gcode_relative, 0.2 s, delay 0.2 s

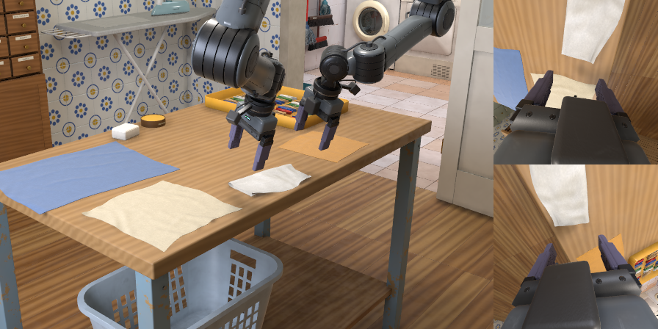R 213 -91 111, 30 -5 -95, 94 -16 31, 84. L 251 126 111, 31 -6 -95, -94 16 -31, 83. Base. Camera -660 1233 644, 59 -72 -36, -77 -64 1

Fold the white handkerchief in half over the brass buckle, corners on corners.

M2
